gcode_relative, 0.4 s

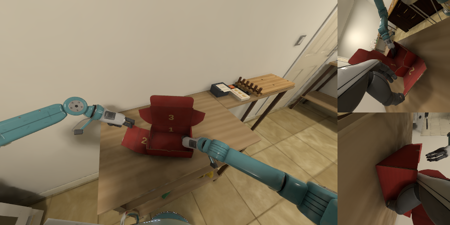R 499 -82 26, 75 -10 -65, 6 100 -7, 6, tips 16 33 123, 21 53 126, 4 54 126. L 476 259 137, 40 -5 -92, -2 100 -6, 42, tips 15 -18 124, 21 -75 126, 4 -75 125. Base. Camera 126 6 582, 72 6 -69, 8 -100 0

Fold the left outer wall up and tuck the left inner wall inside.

T1 G91 G1 X0.0 Y0.0 Z0.0 A0.0 B0.0 C0.0 S0.0
T2 G91 G1 X6.8 Y59.8 Z-50.3 A-13.4 B2.2 C-0.7 S42.0
